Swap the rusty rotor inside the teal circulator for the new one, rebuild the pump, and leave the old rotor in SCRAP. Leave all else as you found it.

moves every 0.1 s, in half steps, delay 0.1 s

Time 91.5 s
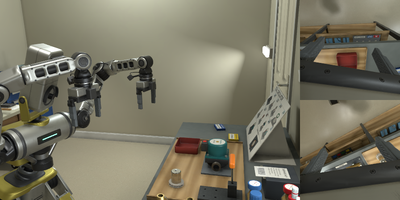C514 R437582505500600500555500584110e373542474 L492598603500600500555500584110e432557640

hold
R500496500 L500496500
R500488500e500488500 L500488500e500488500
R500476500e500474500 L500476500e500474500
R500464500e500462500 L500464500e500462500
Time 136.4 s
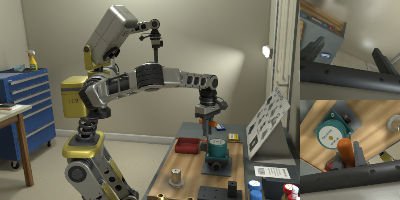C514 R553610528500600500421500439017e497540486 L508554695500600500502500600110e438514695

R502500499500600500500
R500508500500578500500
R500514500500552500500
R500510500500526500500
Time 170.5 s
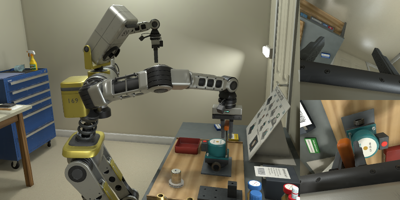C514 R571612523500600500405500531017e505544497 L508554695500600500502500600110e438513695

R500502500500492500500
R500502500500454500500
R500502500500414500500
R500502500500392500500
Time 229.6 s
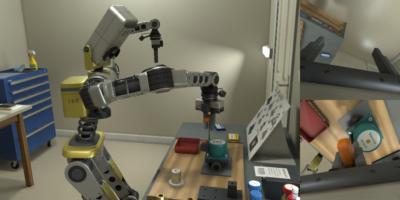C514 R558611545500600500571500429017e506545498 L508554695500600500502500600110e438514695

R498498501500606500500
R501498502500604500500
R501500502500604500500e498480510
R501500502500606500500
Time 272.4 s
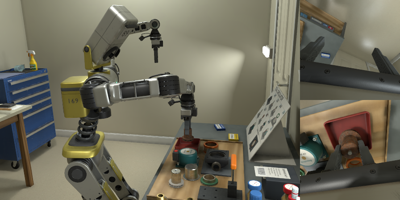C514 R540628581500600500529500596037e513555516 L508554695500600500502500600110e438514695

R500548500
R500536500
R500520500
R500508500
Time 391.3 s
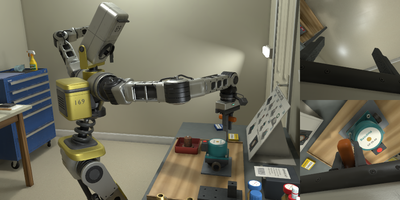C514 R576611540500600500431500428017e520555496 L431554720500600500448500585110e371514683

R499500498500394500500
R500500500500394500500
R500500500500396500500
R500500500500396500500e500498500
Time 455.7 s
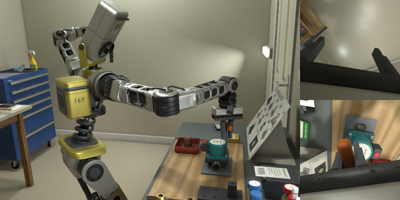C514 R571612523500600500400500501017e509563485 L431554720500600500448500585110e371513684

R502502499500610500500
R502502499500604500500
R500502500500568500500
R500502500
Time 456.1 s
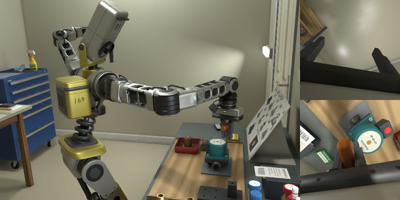C514 R571612523500600500428500570017e510562485 L431554720500600500448500585110e371513684

hold
R500502500500500500500
hold
hold
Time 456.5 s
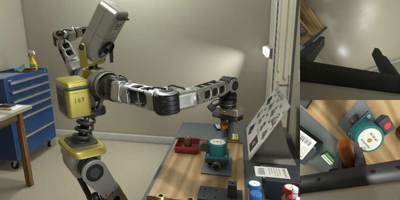C514 R571612523500600500432500574017e510562485 L431554720500600500448500585110e371513684

R500494500500482500500
R500488500500462500500
R500488500500434500500
R500494500500410500500
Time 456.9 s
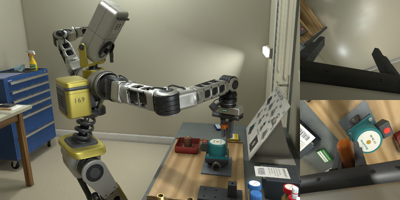C514 R571611523500600500420500560017e510562485 L431554720500600500448500585110e371513684

R500500500500396500500
R498500501500394500500
R498500501500394500500
R500500500500396500500
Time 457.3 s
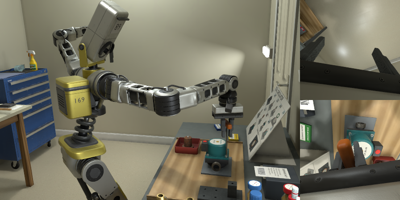C514 R571611523500600500401500489017e510562485 L431554720500600500448500585110e371513684

R500500500500396500500
R499500498500394500500
R497500499500394500500
R499498498500394500500
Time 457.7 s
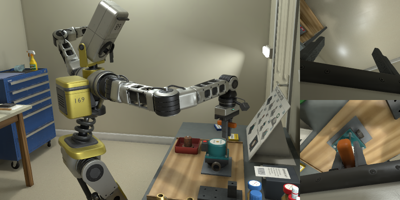C514 R571611523500600500437500423017e510562485 L431554720500600500448500585110e371513684

R500498500500394500500
R500500500500396500500
R500502500500396500500
R499500498500394500500
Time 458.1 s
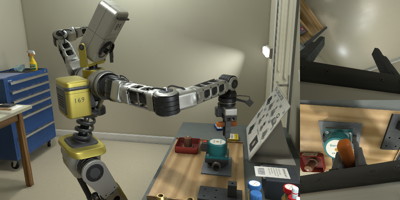C514 R571611523500600500508500400017e510562485 L431554720500600500448500585110e371513684

R501498497500394500500
R502500499500394500500
R500500500500394500500
R500500500500394500500
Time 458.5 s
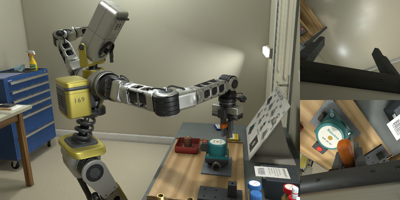C514 R571611522500600500576500435017e509562485 L431554720500600500448500585110e371513684

R500500500501396502500
R502500499501396502500e503494501
R502500499500394500500
R500500500500394500500
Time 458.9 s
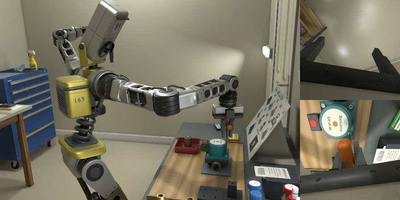C514 R571611522500600500600500497017e510562485 L431554720500600500448500585110e371513684

R500500500500394500500
R501498502500394500500
R501500502500396500500
R501502502500400500500
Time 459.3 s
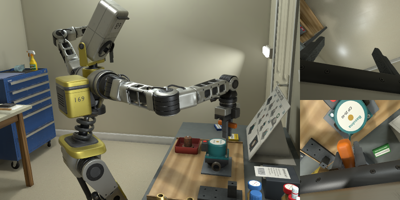C514 R571611522500600500567500575017e510562485 L431554720500600500448500585110e371513684

R500508500500422500500
R500512500500448500500
R500510500500474500500
hold
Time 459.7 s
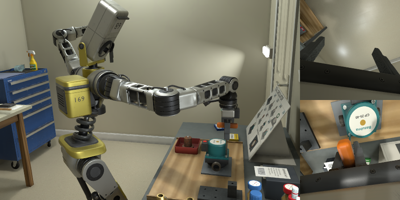C514 R571612522500600500522500598017e510562485 L431554720500600500448500585110e371513684

hold
hold
R500502500500546500500
R500502500500590500500
R499502498500610500500
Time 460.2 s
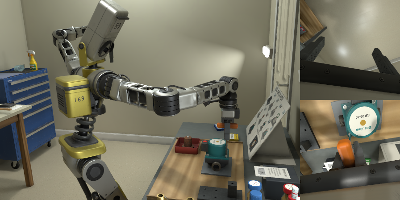C514 R571612522500600500533500595017e510562485 L431554720500600500448500585110e371513684

R499502498500610500500
R499502498500612500500
R500502500500612500500
R500502500500612500500
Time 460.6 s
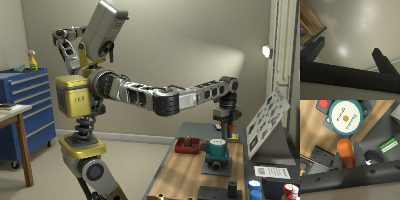C514 R571612522500600500591500542017e509562485 L431554720500600500448500585110e371513684

R500502500500612500500
R500502500500612500500
R500502500500612500500
R500502500499610498500
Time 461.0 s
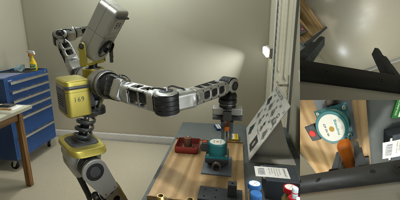C514 R571612522500600500592500462017e509562485 L431554720500600500448500585110e371513684

R500502500499610498500
R500502500500612500500
R500502500500612500500
R501502502500612500500
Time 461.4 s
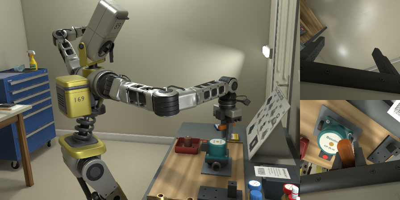C514 R571612522500600500536500407017e509562485 L431554720500600500448500585110e371513684

R501502502498612501500
R501502502498612501500
R500502500500610500500
R500502500499610498500
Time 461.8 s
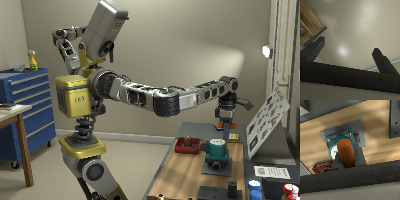C514 R571613523500600500465500406017e510563485 L431554720500600500448500585110e371513684

R500502500500612500500
R502502499500612500500
R502502499500612500500
R502502499500612500500
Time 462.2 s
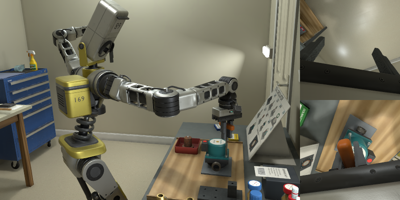C514 R571613523500600500404500471017e509563485 L431554720500600500448500585110e371513684

R502502499500612500500
R502502499498612501500
R502502499498604501500e501494502 Le500500500
R502502499500566500500
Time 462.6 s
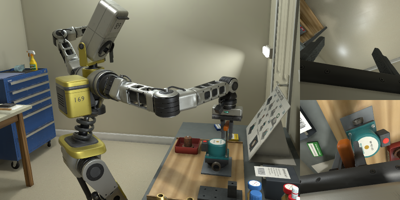C514 R571613523500600500413500550017e510563485 L431554720500600500448500585110e371513684

hold
R500502500500504500500
hold
hold
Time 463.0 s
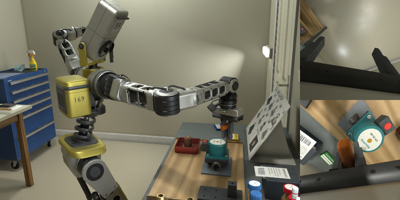C514 R571613523500600500432500573017e510562485 L431554720500600500448500585110e371513684

R500494500500484500500
R500488500500462500500
R500488500500434500500
R500494500500410500500
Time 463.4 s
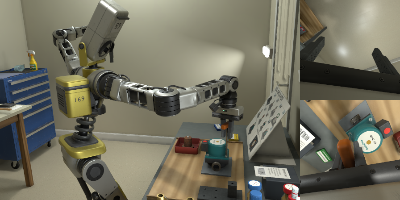C514 R571611523500600500419500559017e510562485 L431554720500600500448500585110e371513684

R498500501500398500500
R498500501500394500500
R498500501500394500500
R500498500500394500500
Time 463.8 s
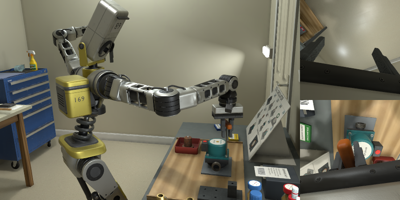C514 R571611523500600500400500498017e510562485 L431554720500600500448500585110e371513684

R499500498500394500500
R499500498500396500500
R500500500500396500500
R500500500500394500500
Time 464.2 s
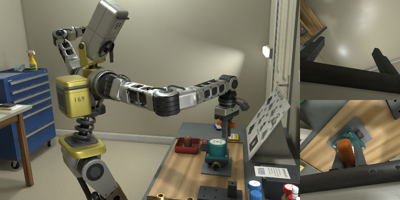C514 R571611523500600500437500423017e510562485 L431554720500600500448500585110e371513684

R500500500500394500500
R499498498500394500500
R499498498500396500500
R499500498500396500500
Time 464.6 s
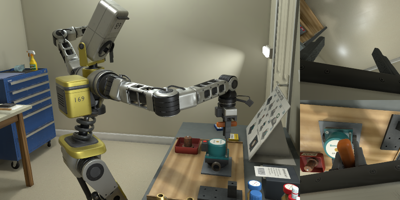C514 R571611522500600500509500400017e510562485 L431554720500600500448500585110e371513684

R500502500500394500500
R502500499500394500500
R502498499500394500500
R500500500501394502500
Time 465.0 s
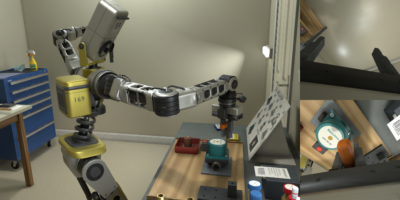C514 R571611522501600500576499435017e509562485 L431554720500600500448500585110e371513684

R500500500501394502500
R500500500500396500500
R502500499500396500500
R502500499500394500500
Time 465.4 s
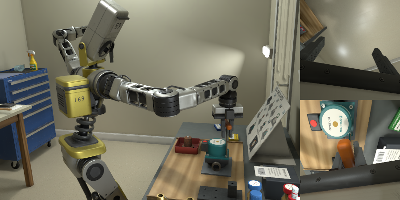C514 R571611522500600500600500507017e509562485 L431554720500600500448500585110e371513684

R501500502500394500500
R501500502500394500500
R500500500500394500500
R500500500500400500500
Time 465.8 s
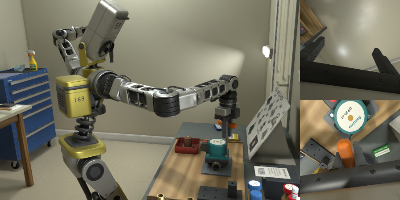C514 R571611522500600500573500568017e510563485 L431554720500600500448500585110e371513684

R500506500500422500500
R501512502500448500500
R500512500500474500500
hold
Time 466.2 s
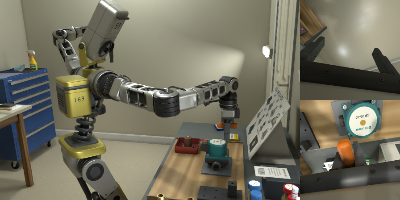C514 R571612522500600500524500597017e510563485 L431554720500600500448500585110e371513684

R500502500
hold
R500502500500508500500
R500502500500546500500
R500502500500588500500
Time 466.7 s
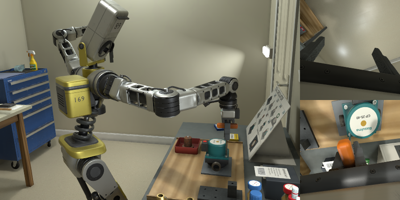C514 R571613523500600500522500598017e510563485 L431554720500600500448500585110e371513684

R500502500500608500500
R499502498500610500500
R499502498500610500500
R499502498500612500500
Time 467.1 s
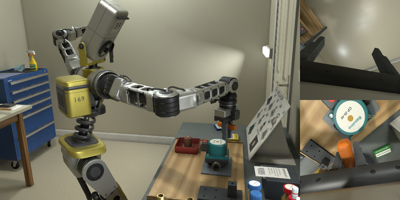C514 R571613522500600500580500559017e510563485 L431554720500600500448500585110e371513684

R500502500500612500500
R500502500500612500500
R500502500500612500500
R500502500500612500500
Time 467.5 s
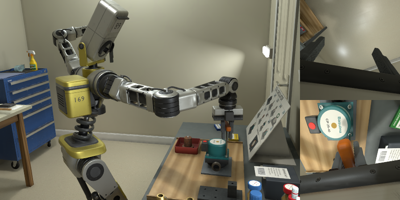C514 R571613522500600500598500482017e509563485 L431554720500600500448500585110e371513684

R500502500500612500500
R500502500500612500500
R500502500499612498500
R500502500497610499500
